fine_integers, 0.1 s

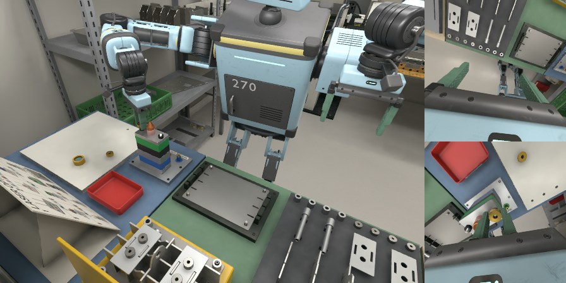R 401 -311 172, 0 0 -100, -46 -89 0, 26. L 371 290 343, 0 0 -100, 0 -100 0, 110. Base. Camera 950 191 648, -73 -31 -61, -42 91 3
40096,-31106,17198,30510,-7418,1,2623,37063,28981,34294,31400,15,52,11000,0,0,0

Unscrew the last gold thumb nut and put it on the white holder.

40125,-31041,17178,31484,-91,39,23,37085,29006,34250,31399,15,41,11000,-4,7,1
